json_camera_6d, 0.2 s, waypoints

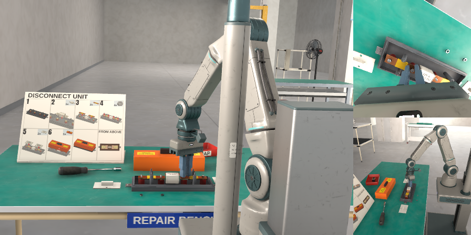R 30 192 1362, -4 98 18, -82 7 -57, 13. Base. Camera 1339, 4 -98 -18
{"arm": {"position": [0.030, 0.192, 1.362], "rotation": [0.576, 0.172, -0.799, -0.816, 0.073, -0.573], "gripper": 0.013}, "base": [0.000, 0.000, 0.000]}

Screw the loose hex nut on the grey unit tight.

{"arm": {"position": [0.031, 0.192, 1.362], "rotation": [0.604, 0.170, -0.779, -0.796, 0.079, -0.600], "gripper": 0.013}, "base": [0.000, 0.000, 0.000]}
